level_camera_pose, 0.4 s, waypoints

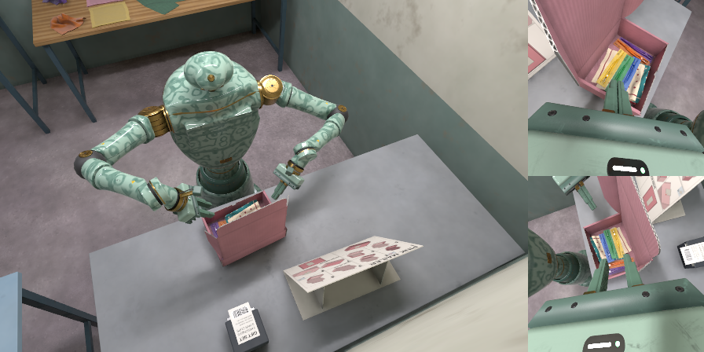R -170 901 459, 57 80 19, 33 -1 -95, 27. L 55 1070 607, -52 67 -53, -72 -1 70, 0. Base. Camera 2039, 1 84 55, 100 -1 0
R457725365557580519533499405027 L514767402448567447428499570000 B500500500

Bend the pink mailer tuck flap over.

R467719356550584522541499409030 L514767402448567447428499570005
